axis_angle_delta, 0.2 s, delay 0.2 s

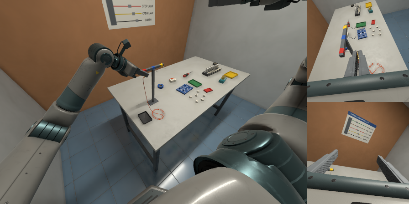R 409 -514 639, 98 -20 -7, -17 -95 25, 128. L 610 -287 325, 21 -78 -59, -98 -18 -11, 6. Camera 125 -46 609, 63 -38 -68, -52 -86 0

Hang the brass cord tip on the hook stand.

right position: 0.0 0.0 0.0; rotation: -0.74 -0.67 0.07 0.1
left position: 0.2 -0.9 0.1; gripper: 0.0
